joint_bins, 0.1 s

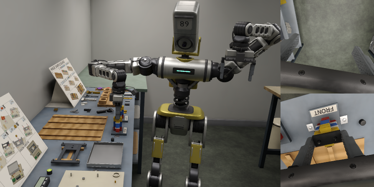R joints 51 82 -51 133 -95 94 -54, 309 -312 97, 1 -1 -100, 98 22 0, 55. L joints -9 136 39 110 -39 92 -139, 326 238 351, 0 0 -100, 0 100 0, 110. Torso joints 427. Base. Camera 1494 40 595, -94 -19 -29, -21 98 4

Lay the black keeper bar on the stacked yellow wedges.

128 128 128 128 128 128 128 160 128 128 128 128 128 128 128 255 128 128 128 128
